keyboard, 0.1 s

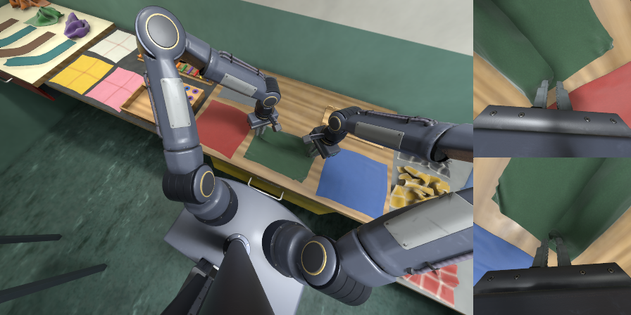R 316 607 287, 0 100 0, -29 0 96, 14. L 99 607 392, 0 100 -1, -94 0 -35, 14. Base. Head 30 66. Camera 1464, 0 92 40, 100 0 0

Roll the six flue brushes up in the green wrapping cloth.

R> d1 r2 s1 L> a1 r2 w1
